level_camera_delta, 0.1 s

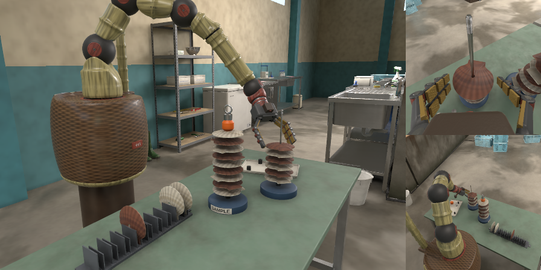R 281 299 1071, 25 71 -66, -93 -1 -36, 117. Base. Camera 490, 0 24 97, 100 2 0

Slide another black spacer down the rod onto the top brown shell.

R484478543500501500500 B500500500
